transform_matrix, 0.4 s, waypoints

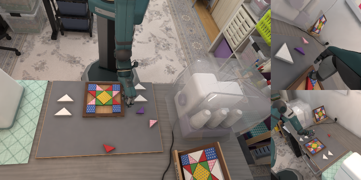R 544 241 71, 24 -8 -97, 76 64 14, 21, tips 15 22 125, 15 72 125, 7 44 74. Base. Camera 936 280 782, -56 -1 -83, -23 96 14
matrix: -0.603 0.760 0.241 0.544 0.768 0.635 -0.081 0.241 -0.215 0.136 -0.967 0.071; gripper: 0.021; thumb: 0.015 0.022 0.125; index: 0.015 0.072 0.125; middle: 0.007 0.044 0.074
base: 0.000 0.000 0.000

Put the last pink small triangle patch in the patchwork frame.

matrix: -0.794 0.357 0.493 0.578 0.323 0.934 -0.156 0.355 -0.515 0.035 -0.856 0.068
